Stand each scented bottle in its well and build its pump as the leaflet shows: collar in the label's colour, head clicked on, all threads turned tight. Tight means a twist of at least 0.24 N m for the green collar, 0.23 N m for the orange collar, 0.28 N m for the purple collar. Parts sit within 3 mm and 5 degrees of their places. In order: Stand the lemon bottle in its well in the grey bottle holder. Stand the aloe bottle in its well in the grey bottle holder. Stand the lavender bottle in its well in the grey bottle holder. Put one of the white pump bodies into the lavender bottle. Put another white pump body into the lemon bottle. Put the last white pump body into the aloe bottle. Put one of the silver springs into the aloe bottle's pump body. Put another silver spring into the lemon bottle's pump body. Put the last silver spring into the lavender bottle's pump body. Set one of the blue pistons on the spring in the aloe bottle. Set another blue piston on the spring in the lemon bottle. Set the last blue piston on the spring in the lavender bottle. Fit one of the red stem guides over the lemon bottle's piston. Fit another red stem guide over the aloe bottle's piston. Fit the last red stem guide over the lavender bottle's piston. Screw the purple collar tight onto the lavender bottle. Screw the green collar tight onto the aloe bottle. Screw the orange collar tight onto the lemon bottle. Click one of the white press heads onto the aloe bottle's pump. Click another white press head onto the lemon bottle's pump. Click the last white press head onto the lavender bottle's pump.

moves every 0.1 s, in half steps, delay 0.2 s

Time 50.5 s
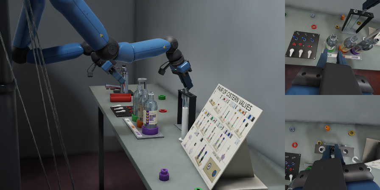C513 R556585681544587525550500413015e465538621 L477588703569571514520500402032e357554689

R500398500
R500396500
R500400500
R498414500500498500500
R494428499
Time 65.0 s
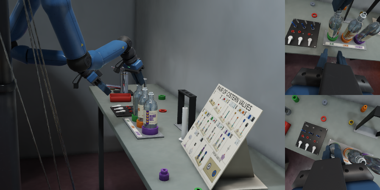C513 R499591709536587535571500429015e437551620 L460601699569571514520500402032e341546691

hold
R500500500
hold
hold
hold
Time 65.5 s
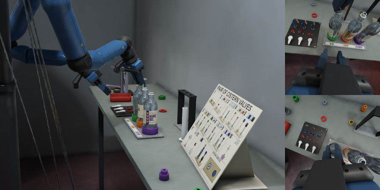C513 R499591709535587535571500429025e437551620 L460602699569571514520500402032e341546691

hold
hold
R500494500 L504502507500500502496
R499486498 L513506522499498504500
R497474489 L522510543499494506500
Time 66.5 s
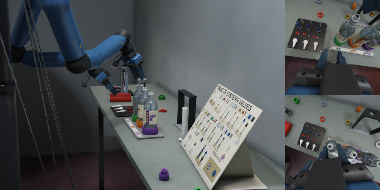C513 R498582699535587534568501427032e436553615 L470606717562577515526498404032e359554680

R522492398494518507500 L546520588497488514500
R522494396496518507500 L544520587495488513500
R523494394497518505500 L544520587495490513500
R523492394495518505500 L544520587497490514500
R523494394495518505500 L544520586497490512500
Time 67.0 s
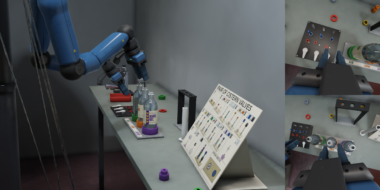C513 R504579672535590526556502417032e432557603 L483612742550585517536497407028e386559689

R525494395495518505500 L544520586497490512500
R523494394495518505500 L544522586497490514500
R522494396496518507500 L545524584497488514500
R521494400496516507500 L541528574495488513500
R521494408495516505500 L536536561495490511500
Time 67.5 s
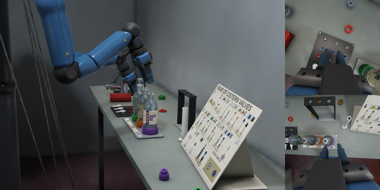C513 R510577643534593517541502409032e429558595 L495619766538591518545499411028e410555707

R517494426495514503500 L527538542498494510500
R511496447498508501500 L515530522499496506500
R505498470498504501500 L506518510
R501498488 L501508502
hold
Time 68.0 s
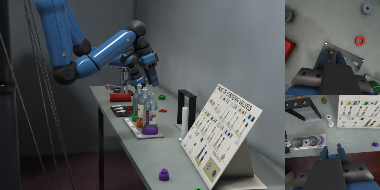C513 R513576625532594511533500405032e429558592 L502627776530594517550500413028e424548719

L500498500500500502500
hold
L500500500
hold
hold
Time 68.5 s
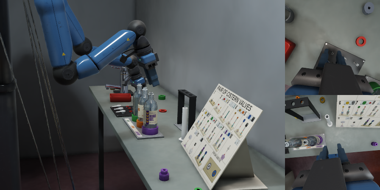C513 R513575625532594511532500405032e430558592 L502628776529594517550500413028e425547719

hold
hold
L500516500
L500532498502500499500
L502534499
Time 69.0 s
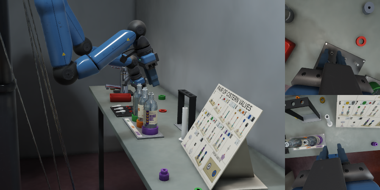C513 R513575625532594511532500405032e430558592 L502629776529594517550500413028e426547720

L500528500
L500514500
hold
hold
L498500500500500500472
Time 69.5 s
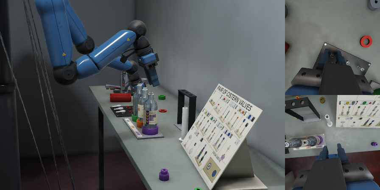C513 R513575625532594511532500405032e430558592 L502635776530594518550500413028e428545721

hold
hold
hold
hold
hold
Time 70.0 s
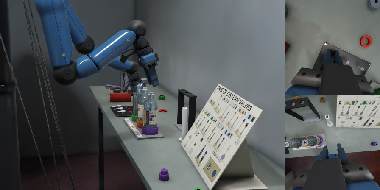C513 R513575625532594511532500405032e430558592 L502635776530594518550500413010e428545721

L500496500
L500480498
L499462496
L500442485500504500500
L499428473500506500500
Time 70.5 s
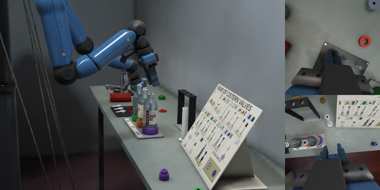C513 R513575625532594511532500405032e430558592 L502631775530594518550500413009e426547719

L497424456500506500500
L497428437500508500500
L498436425500510500500
L498442417498510501500
L497446413498510501500
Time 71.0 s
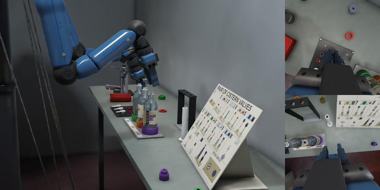C513 R513575625532594511532500405032e430558592 L502611762531594516544501410009e416553709

L497448413500508500500
L498450411500508500500
L496450410498508500500
L495448412498508500500
L497448413500510502500
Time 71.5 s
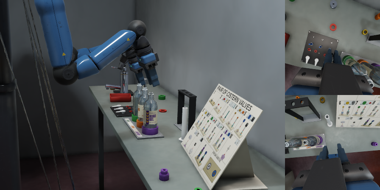C513 R513575625532594511532500405032e430558592 L501597738532594513537501407009e409557700

L498450411500510502500
L499452413498508500500
L499462421498508500500
L498476434500508500500
L497490454500506500500
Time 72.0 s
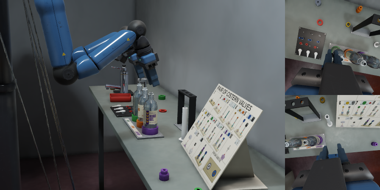C513 R513575625532594511532500405032e430558592 L500583715533594511529500404009e407558695

L499500473
L501502488498502500500
hold
hold
hold
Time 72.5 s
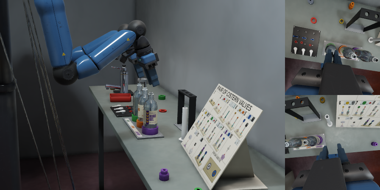C513 R513575625532594511532500405032e430558592 L499582708534594509526500404009e406558693

hold
hold
hold
L498512500500500502500
L496524499
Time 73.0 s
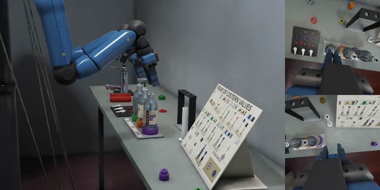C513 R513575625532594511532500405032e430558592 L499582708534594509526500404009e406558693

L496526499
L499520498
L499510498
L498502500
hold
